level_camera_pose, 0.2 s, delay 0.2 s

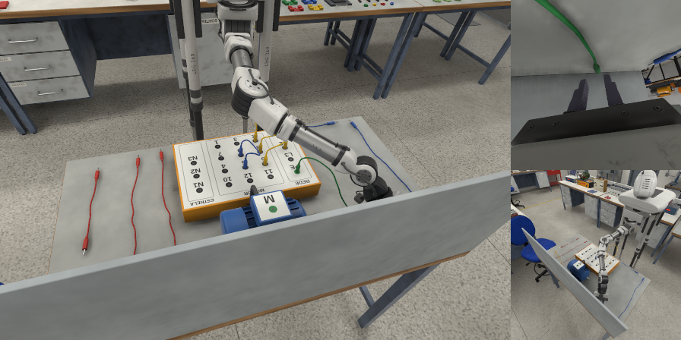R 435 705 404, 58 64 -51, 66 -1 75, 30. Base. Camera 746, 4 74 67, 100 -5 0
R609676351558564449566499575030 B500500500

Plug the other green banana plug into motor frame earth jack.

R610679351558563449566499575024
